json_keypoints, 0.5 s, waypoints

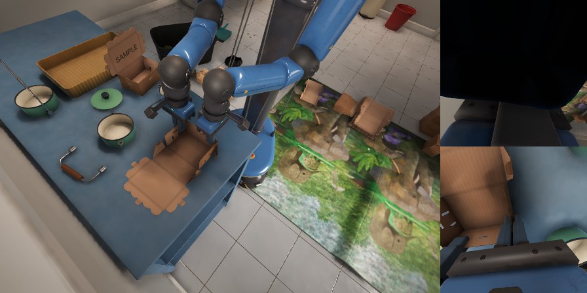R 503 -21 42, 0 -1 -100, 7 -100 1, 7. L 473 93 52, 1 0 -100, -100 -7 -1, 1. Base. Camera 768 309 593, -46 -27 -85, -64 76 10
{"right": {"points": [502.4, -20.5, 162.0, 502.0, -7.5, 42.0, 503.9, -34.9, 42.1]}, "left": {"points": [471.5, 93.7, 172.2, 463.0, 92.7, 52.0, 483.5, 94.2, 52.3]}, "base": [0.0, 0.0, 0.000]}

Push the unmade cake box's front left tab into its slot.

{"right": {"points": [493.4, -22.1, 162.0, 505.6, -0.1, 42.8, 508.6, -41.9, 42.7]}, "left": {"points": [471.7, 93.2, 186.5, 456.0, 91.9, 66.2, 491.4, 94.4, 66.8]}, "base": [-0.2, 0.1, 0.000]}
